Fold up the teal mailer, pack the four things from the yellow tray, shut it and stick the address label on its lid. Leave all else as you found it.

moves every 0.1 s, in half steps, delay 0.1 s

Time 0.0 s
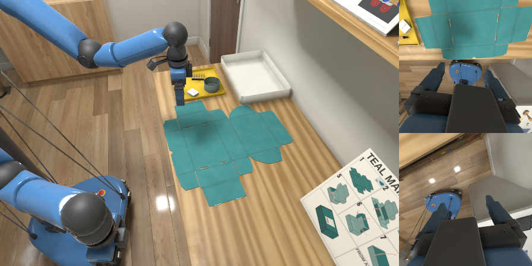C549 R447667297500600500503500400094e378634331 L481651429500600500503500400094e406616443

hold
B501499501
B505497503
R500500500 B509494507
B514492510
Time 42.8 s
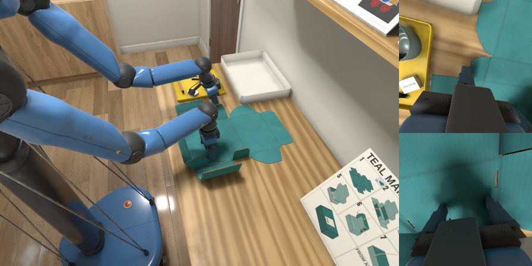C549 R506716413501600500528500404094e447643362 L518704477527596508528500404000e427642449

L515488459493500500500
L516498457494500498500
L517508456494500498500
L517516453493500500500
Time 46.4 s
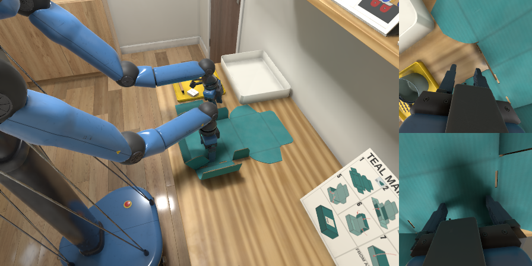C549 R506716413501600500528500404094e447643362 L519707475524597506453517413051e430640449

L502506504509536504536
L503504500508536503500
L503504500506536505500
L505504496508536506500
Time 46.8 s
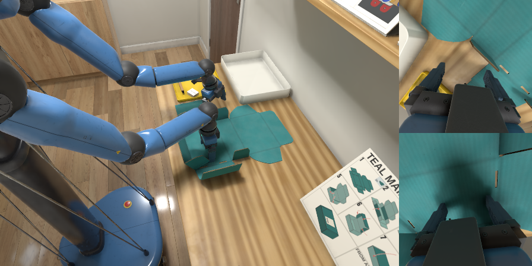C549 R506716413501600500528500404094e447643362 L519708476523597507431521431094e430640449

L508504489508536506500
L512502477505536506500
L512502469504536508500
L512502467506536509500
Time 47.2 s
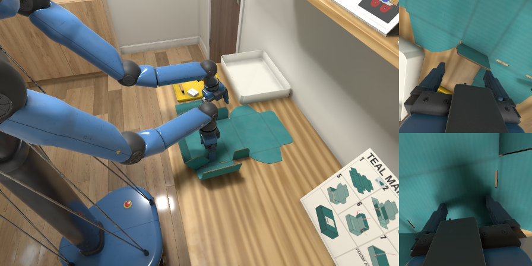C549 R506716413501600500528500404094e447643362 L520708473521598506415521451094e432639448

L511502464506534509500
L513502462501520508500
L510500463499506509500
L496498475
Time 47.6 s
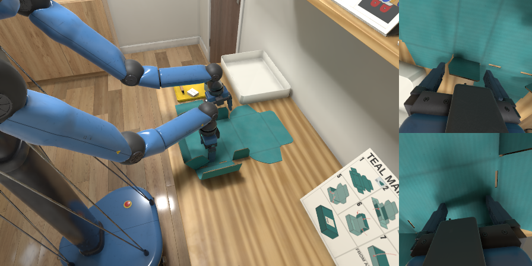C549 R506716413501600500528500404094e447643362 L522707463515599505405516473094e436637446

L484496488496500505500
L476488495496500505500
L474482496498500506500
L469480492499500509500
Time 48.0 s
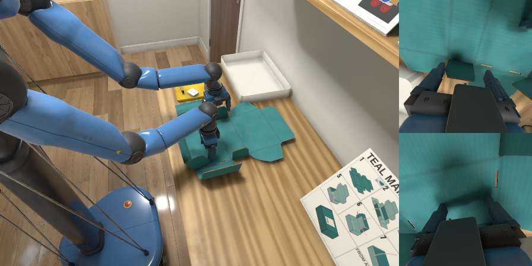C549 R506716413500600500528500404094e447643362 L519704460513599504405513473094e434639444

L464480491496500512500
L458486490497500515500
L455492490497498515500
L455496490497498515500
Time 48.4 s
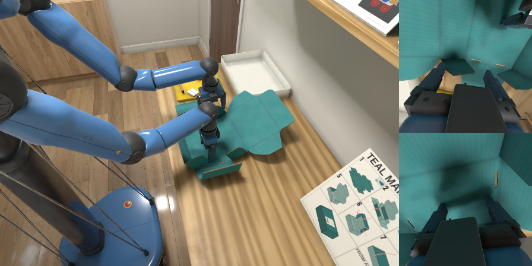C549 R506716413500600500528500404094e447643362 L511698458507600503404507473094e430641443

L457500491494500518500
L460502491494500523500
L463504490493500527500
L464508491493500527500
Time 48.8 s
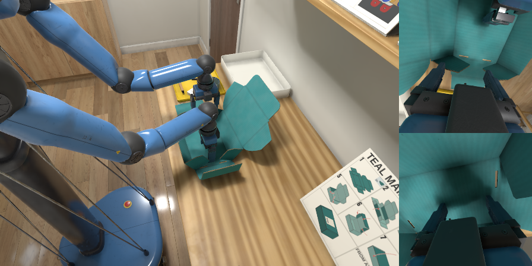C549 R506716413501600500528500404094e447642362 L503695456496600500404497472094e427643442

L469514492492500524500
L470518493493500520500
L470524493495500514500
L472532494500500500500
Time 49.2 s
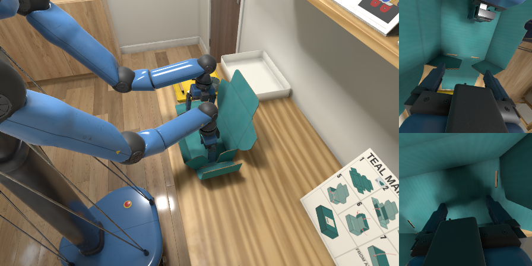C549 R506716413501600500528500404094e448642362 L496695454485599496405484473093e428642443

L476536495503500490483
L491532499502500494500
L500538500498500499470
L506540502500500497500
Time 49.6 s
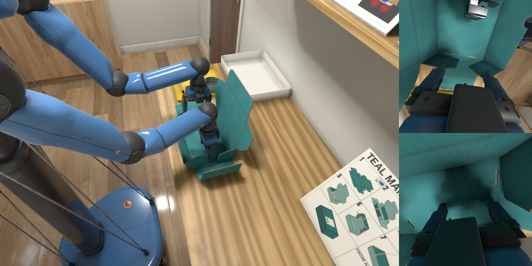C549 R506716413501600500528500404094e448642362 L494695453490600499404490473092e422646441

L506538502499498494470
L506534502500498490500
L506530502501500488490
L506532502503500482500
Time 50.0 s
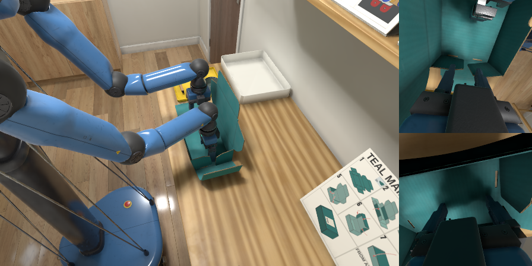C549 R506716413501600500528500404094e447643362 L496698454497600500404497473041e421646441

R500518497 L504528501505500479500
R501482498501500496500 L502528501503500485500
R501436498503500490500
R504404501503500485500
